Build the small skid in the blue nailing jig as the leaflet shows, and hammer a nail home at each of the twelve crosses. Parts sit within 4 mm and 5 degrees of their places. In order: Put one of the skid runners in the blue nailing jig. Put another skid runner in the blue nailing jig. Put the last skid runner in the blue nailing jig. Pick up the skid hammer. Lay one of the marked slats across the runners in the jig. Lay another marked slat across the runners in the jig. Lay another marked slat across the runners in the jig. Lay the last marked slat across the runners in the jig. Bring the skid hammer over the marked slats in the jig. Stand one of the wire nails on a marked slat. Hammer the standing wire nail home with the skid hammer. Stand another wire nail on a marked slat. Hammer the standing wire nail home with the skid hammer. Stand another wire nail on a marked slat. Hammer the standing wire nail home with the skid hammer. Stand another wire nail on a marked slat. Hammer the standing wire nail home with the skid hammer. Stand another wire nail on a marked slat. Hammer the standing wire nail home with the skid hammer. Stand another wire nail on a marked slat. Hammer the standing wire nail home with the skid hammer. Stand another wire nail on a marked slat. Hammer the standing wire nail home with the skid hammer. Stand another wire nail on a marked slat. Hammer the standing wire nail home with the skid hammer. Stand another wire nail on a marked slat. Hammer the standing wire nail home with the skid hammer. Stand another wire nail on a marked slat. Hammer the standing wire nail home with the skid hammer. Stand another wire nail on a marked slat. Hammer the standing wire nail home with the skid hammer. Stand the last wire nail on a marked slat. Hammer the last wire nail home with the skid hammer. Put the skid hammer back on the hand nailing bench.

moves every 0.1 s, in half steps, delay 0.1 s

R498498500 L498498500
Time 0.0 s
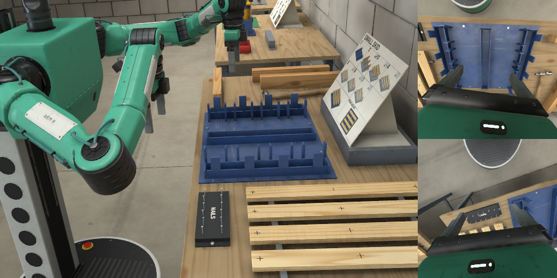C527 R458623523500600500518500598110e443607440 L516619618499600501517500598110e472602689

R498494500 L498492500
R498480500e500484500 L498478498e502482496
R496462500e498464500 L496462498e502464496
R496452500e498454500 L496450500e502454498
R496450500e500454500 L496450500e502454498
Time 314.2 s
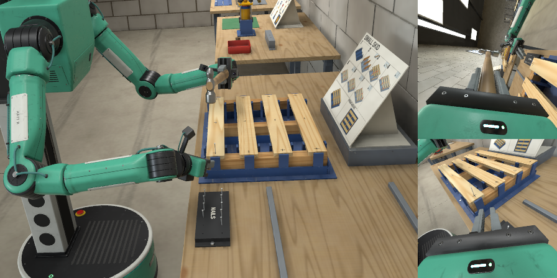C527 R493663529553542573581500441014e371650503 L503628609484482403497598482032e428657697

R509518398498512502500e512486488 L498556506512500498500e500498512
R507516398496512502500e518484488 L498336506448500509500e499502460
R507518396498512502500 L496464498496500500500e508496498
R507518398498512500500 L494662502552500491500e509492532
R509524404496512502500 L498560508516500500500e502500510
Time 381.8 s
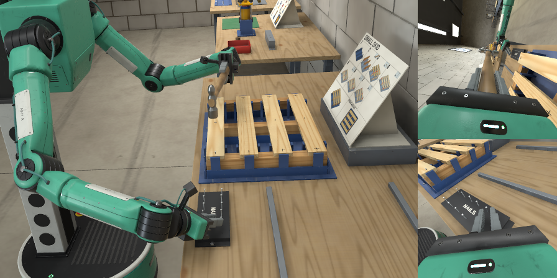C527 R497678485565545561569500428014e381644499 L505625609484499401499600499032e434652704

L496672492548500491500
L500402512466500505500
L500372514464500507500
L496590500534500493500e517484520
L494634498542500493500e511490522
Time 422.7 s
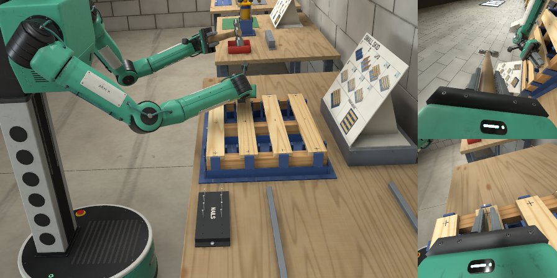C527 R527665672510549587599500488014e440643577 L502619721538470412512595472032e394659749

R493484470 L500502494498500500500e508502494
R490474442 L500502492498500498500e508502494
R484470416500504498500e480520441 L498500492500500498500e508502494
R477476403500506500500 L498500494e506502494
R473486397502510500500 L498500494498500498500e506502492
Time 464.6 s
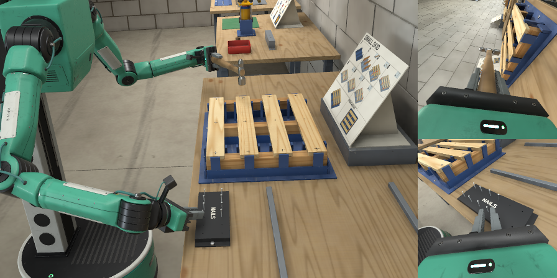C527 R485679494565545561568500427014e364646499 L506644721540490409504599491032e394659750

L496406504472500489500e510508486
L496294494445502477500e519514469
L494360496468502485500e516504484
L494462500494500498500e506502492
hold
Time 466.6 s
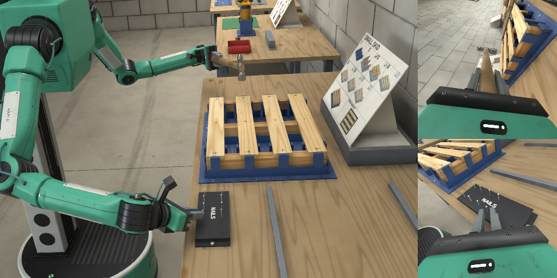C527 R485679494565545561568500427014e364646499 L506648721540495408503600496032e394659750

L496404504470500489500e510508484
L498376496470500489500e510506486
L496592500536500513500e497486522
L494638506542500517500e493488524
L496406504472500489500e510506488
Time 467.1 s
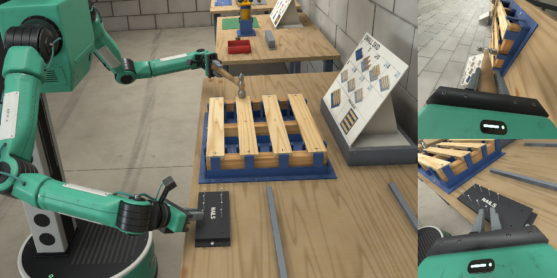C527 R484679494565545561568500427014e364646499 L505661722540507408498600506041e393658751

L498292494445502479500e519512471
L494362496e516504486
L492462500e506504492
hold
hold
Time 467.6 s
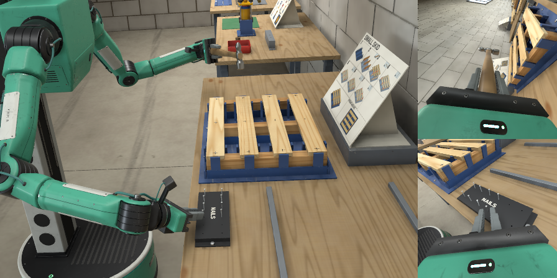C527 R485679494565545561568500427014e364647499 L505634721539482409506598484032e395660748

L498496500494500496500
L498494500492500496500
L502494500
L504520502500500500500
L502652504538498515500
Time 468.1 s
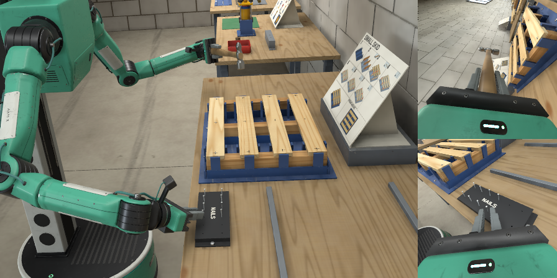C527 R485679494565545561568500427014e364646499 L506634721539483409507598484032e395660748

L498742508565498526500
L496552504510500506500e494494512
L498346494460500485500e510502490
L498464496504500502500e500490516
L494656504555500521500e491482530
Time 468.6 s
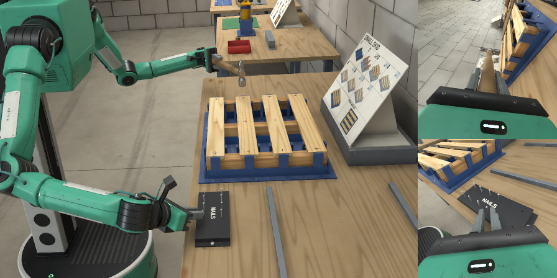C527 R485679494565545561568500427014e364646499 L506643721539488409505599489033e394659749

L494552504514500508500e496498508
L498342500456500483500e513510478
L498466498498500498500e502496506
L492656504551500519500e493484528
L492554504514500508500e496498506
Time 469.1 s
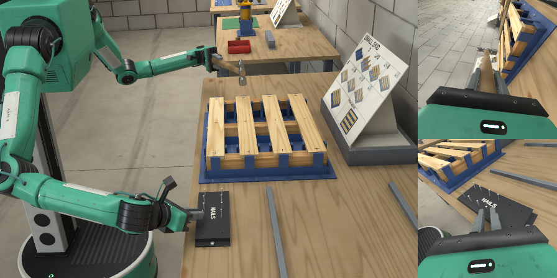C527 R485679494565545561568500427014e364646499 L506655721540502408500600502033e394658750

L498316498447502479500e517512472
L498312494451502481500e521510475
L494410498e514504488
L494492502496500498500e502504494
Le504500496
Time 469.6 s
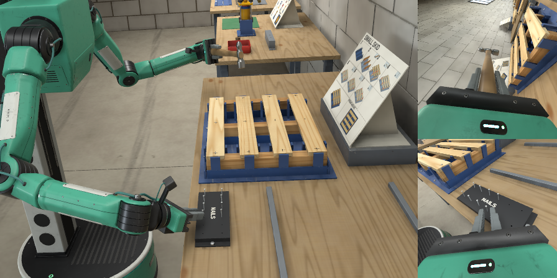C527 R485679494565545561568500427014e364647499 L505634720538481410507598482032e395660748

L498498502
hold
L496494502
L494520506500500500500
L498650508538498517500
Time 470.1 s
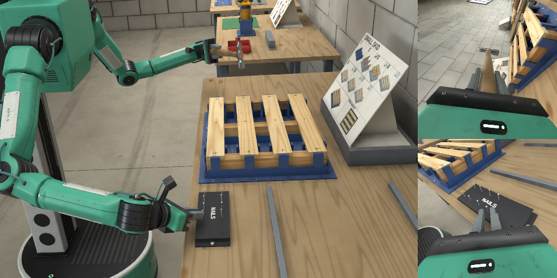C527 R485679494565545561568500427014e364646499 L505634721538482410507598483032e395659749

L498742510567498526500
L496550504512500506500
L496346494458500487500
L498462496504500500500
L494656506553500519500
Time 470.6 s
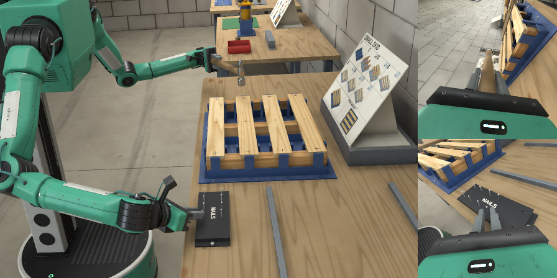C527 R485679494565545561568500427014e364646499 L505643722539488409505599489033e394660748

L494552504512500508500e493490520
L498342500456500483500e510504492
L500466498500500500500e502494510
L494656506551500519500e495484526
L492554504514500508500e496496506
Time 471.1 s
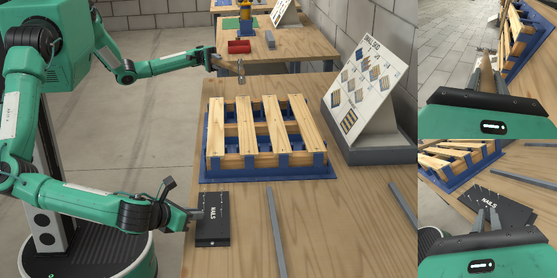C527 R484679494565545561568500427014e364646499 L505655722540501408500600501033e394659751

L496318498449500479500e515512474
L496312494451502481500e519510475
L494414498478502491500e514506486
L496494500494500498500e506504492
Le506500496
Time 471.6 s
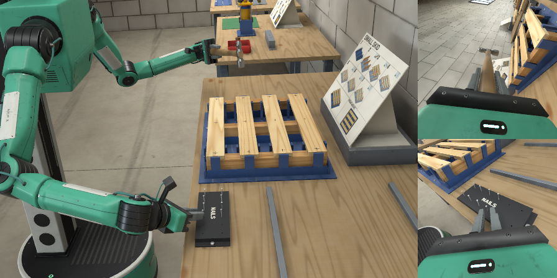C527 R484679494565545561568500427014e364646499 L504634721539480410507598481032e394660748

Le506502496
L496496502496500498500e506504494
L498494500e506504492
L498494500e506502490
L498500500496500498500e506504490
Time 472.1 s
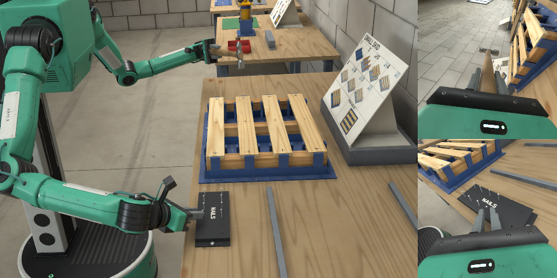C527 R485679494565545561568500427014e364646499 L505634721539481410507598483032e394659749

L498532498504500502500e500502498
L500660498542498517500e489492520
L498744504567500526500e487484528
L496552504510500506500e498498504
L496324496454500483500e511512480
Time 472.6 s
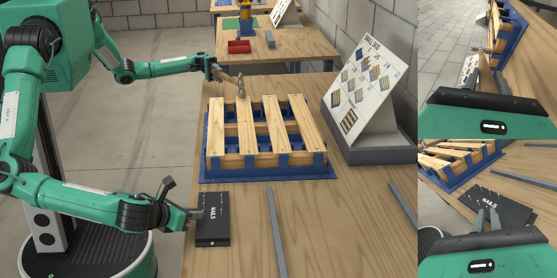C527 R484678494565545561568500427014e364646499 L504664722539505408499600505044e393658751

L496312496468500485500e516504486
L492438500498500498500e508496500
L498648502547500521500e489486526
L500744510571500528500e489480536
L498552506512500506500e498498506
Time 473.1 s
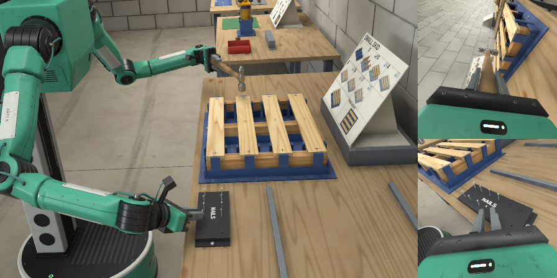C527 R484679494565545561568500427014e364646499 L505656721539507408498600507035e393658751

L496322496447500481500e513516472
L496308494453500481500e515510478
L492410500480502489500e510502490
hold
L498496504498500498500
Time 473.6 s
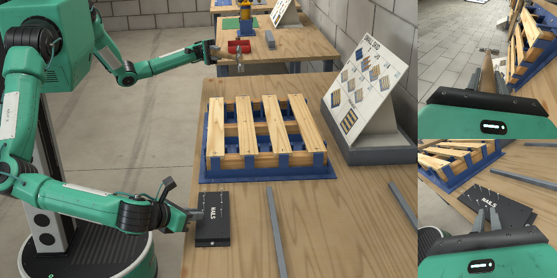C527 R484679494565545561568500427014e364646499 L504636721539484409506599485032e394660748

L498494500496500498500
L498494500
L500498500488500494500
L502504502482498492500
L502506502480498493500
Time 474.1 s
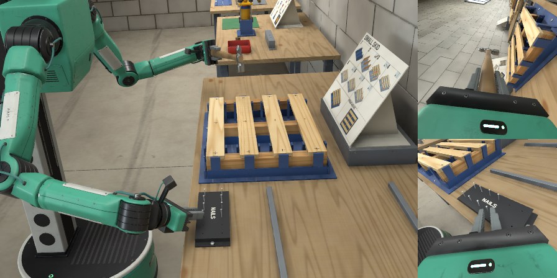C527 R485679494565545561568500427014e364646499 L505636721538482409507598484032e395660748

L500528502490500496500
L498654508534500515500
L492744518567498526500
L494554506512500506500e492494514
L500342490458500485500e508506484
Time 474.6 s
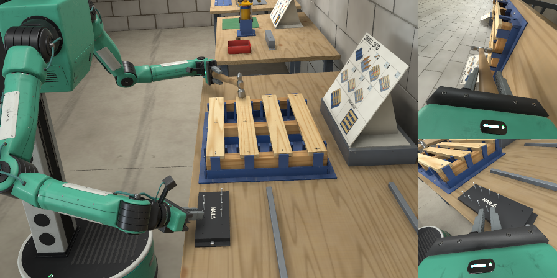C527 R484678494565545561568500427014e364646499 L504667723540499408501600500043e394660747

L500464494506500502500e498494512
L490656510557500520500e491482536
L492548506514500508500
L500318492449502481500
L502310488453502481500
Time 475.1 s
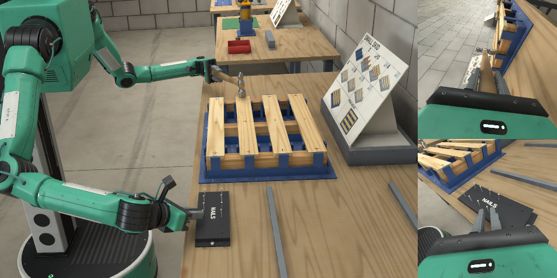C527 R484678494565545561568500427014e364646499 L505656722540490409504599491034e393661747

L496412496
L494492500
hold
R500498502 L498496504494500498500
R506502506 L498496502492500496500
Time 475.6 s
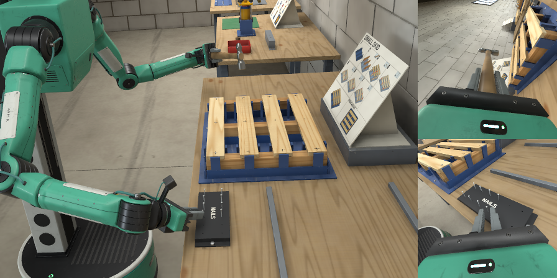C527 R485679494565545561568500427014e364646499 L505638721538477411509597478032e395662744

R512506510 L498494500
R508506510 L498494500492500496500
R502506504
R498506500
R498504500
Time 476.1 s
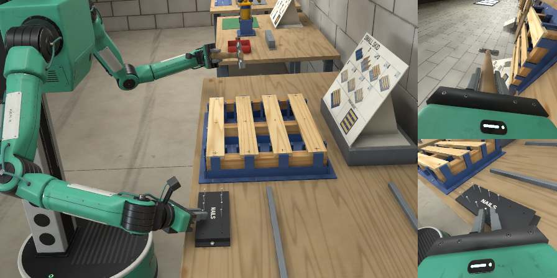C527 R487681495565545561568500427014e365647500 L505638721538475411510597477032e396662743

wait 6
R498496502
hold
hold
hold
R500496504
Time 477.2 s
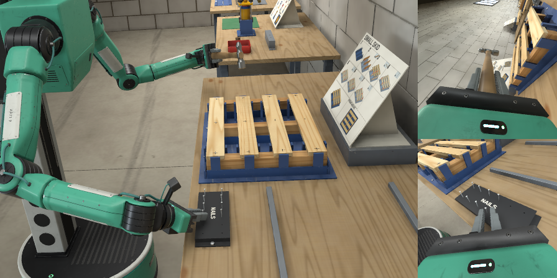C527 R487681496565545561568500427014e366648500 L505638721538475411510597477032e396662743

R500492506
R500496506
R498502502
R498504500
R498502500
